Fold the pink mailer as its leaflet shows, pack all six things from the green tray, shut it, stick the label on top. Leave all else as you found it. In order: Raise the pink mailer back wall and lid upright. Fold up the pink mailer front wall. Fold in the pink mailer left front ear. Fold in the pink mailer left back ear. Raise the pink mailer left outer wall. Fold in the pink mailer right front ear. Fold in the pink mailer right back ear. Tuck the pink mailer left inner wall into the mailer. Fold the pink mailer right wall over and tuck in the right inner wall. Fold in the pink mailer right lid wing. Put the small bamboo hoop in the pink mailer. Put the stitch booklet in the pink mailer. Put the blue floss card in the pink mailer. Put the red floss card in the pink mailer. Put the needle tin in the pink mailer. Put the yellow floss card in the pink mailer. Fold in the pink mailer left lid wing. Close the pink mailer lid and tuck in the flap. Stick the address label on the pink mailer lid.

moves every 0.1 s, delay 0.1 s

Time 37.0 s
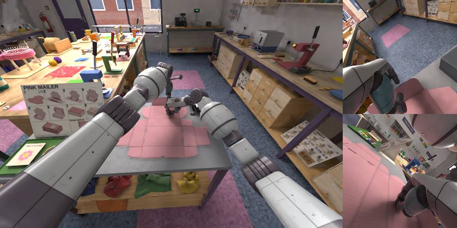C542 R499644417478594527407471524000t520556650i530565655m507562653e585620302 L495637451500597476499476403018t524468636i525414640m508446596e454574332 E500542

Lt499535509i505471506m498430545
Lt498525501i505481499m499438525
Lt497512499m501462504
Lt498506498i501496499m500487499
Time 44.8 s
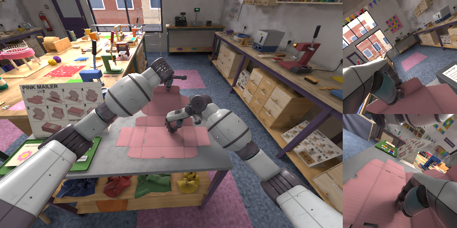C542 R503644377491600501403490523000t520555651i530565655m507561653e600623289 L495599423500595531501531405000t521453653i530434654m506434654e408595316 E500542

L500482449517500500500e475516478
L500487447516500500500e478517478
L500492446516500501500e480518476
L500496446516499501500e482519475
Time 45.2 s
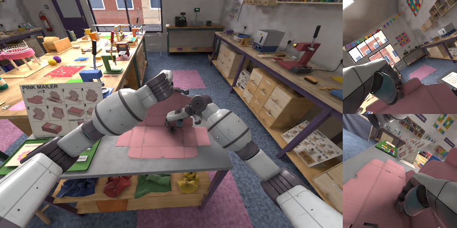C542 R503644377491600501403490523000t520555651i530565655m507561653e600623289 L495590403500585553501553415000t521453653i530434654m506434654e397602306 E500542

L500501446517499500500e484521473
L500505449515500500500e485521473
L500505467509500500500e491514482
hold
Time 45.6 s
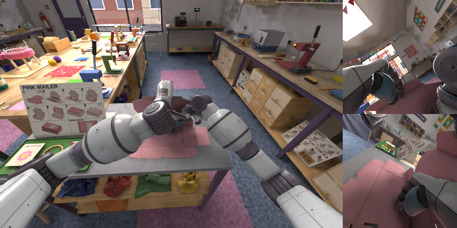C542 R503644377491600501403490523000t520555651i530565655m507561653e600623289 L495588381500569572501572431000t521453653i530434654m506434654e390610296 E500542

L500502501
hold
L500502501500500500500
R501509498
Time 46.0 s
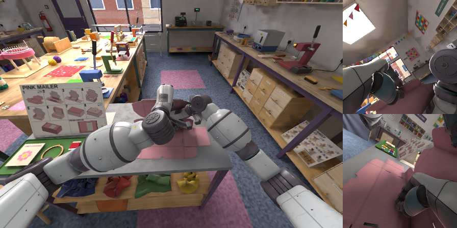C542 R503644377491600501403491523000t520555651i530565655m507561653e600623289 L495589378499567574501574433000t521453653i530434654m506434654e390611294 E500542

R501497498
R508488497
R526486496
R543491494
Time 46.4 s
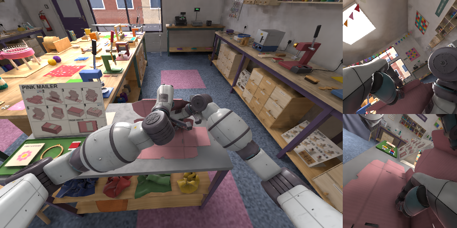C542 R504642376491600501403491523000t520555651i530565655m507561653e602622289 L495588378500567574501574433000t521453653i530434654m506434654e390611293 E500542

R550496491
R550497492
R549498492
R549496493 L499505492502500500500
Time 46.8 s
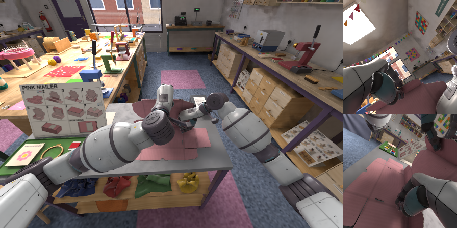C542 R522639373491600501403491523000t520555651i530565655m507561653e614619282 L495588378500567574501574433000t521453653i530434654m506434654e389611293 E500542

R548492493 L499512471509499501500t501483494i500508497m500504499e493515480
R542484497 L500521453516499501500e489524466
R528471503 L500527446518500500500e487527459
R515459510 L500533448518500500500e488526457
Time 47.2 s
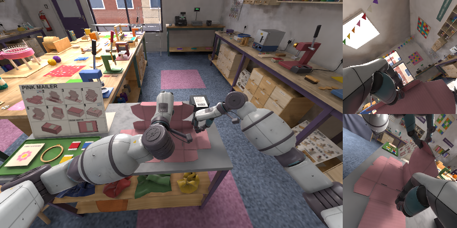C542 R542635370491600501403491523000t520555651i530565655m507561653e626615274 L495592368499557582501582443000t521453653i530434654m506433654e387616286 E500542

R506454515 L500539452518500500500e490524458
R503461515 L500545457517500500500t502484494i499510496m500507497e492521460
R501479509 L500549461517500500500e494518464
R500494503 L501543468514500500500e498513472
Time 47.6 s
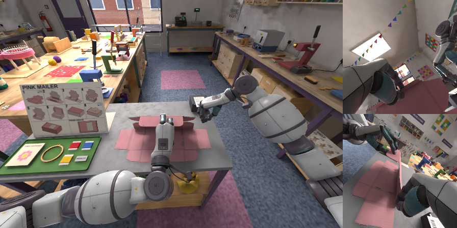C542 R546617375491600501403491523000t520555651i530565655m507561653e628608282 L496603348499533594500594467000t521453653i530433654m506432655e383626270 E500542

L501525482508500500500
hold
hold
L500502500
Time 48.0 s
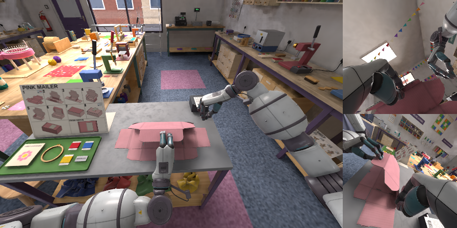C542 R546616376491600501403491523000t520555651i530565655m507561653e627607283 L496614339499519598500598481000t521453653i530434654m505433654e382629262 E500542

L500502500
hold
R500501500
hold
hold
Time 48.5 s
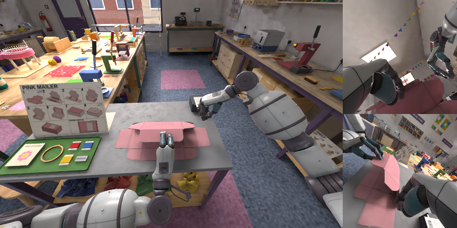C542 R546616376491600501403491523000t520555651i530565655m507561653e627607283 L496614339499520598500598480000t521453653i530434654m505433654e382630262 E500542

hold
R483502512500503500500
R467504522500506500500
R456506526500507500500
R455506524501507500500
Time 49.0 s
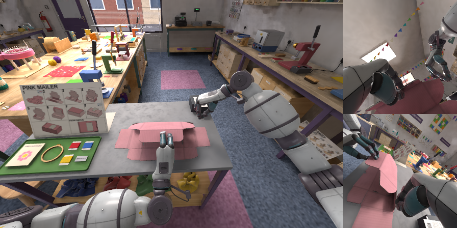C542 R540617380491600501404491527000t520555651i530565655m507561653e622608287 L496614339499520598500598480000t521453653i530434654m505433654e382630262 E500542

R456506516501505500500
R458507509
R459508504
R459510502
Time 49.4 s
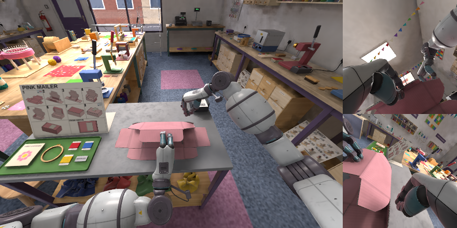C542 R523619387491600501406491533000t520555651i530565655m507561653e611610295 L496614339499520598500598480000t521453653i530434654m505433654e382630262 E500542

R461511499
R466512497
R477514494 Lt501483494m501505498
R487515492 L500500500
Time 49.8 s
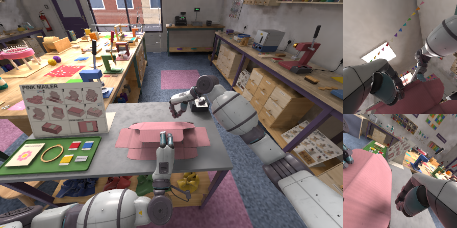C542 R507623387492600502406492533000t520555651i530565655m507561653e601613298 L496614339499520598500598480000t521453653i530434654m505433654e382630262 E500542

R495514488 L500498500
R499512484 L500495500
R500512482 L500494500
R500513483 L500496502
